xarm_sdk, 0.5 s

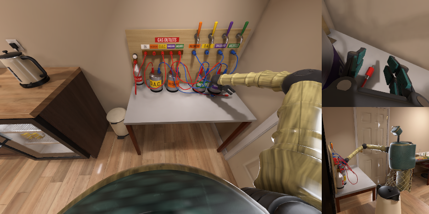R 851 -737 76, 7 -81 -58, -100 -9 0, 60. Base. Camera 130 -11 686, 69 -8 -72, -12 -99 0
arm.set_servo_cartesian([850.9, -737.1, 76.0, -179.5, -54.6, -85.4])
arm.set_gripper_position(458)
base.move(0.0, 0.0, 0.0)

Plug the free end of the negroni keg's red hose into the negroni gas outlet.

arm.set_servo_cartesian([853.5, -734.5, 43.9, -179.6, -54.5, -85.9])
arm.set_gripper_position(261)
base.move(-0.1, 0.0, 0.0)
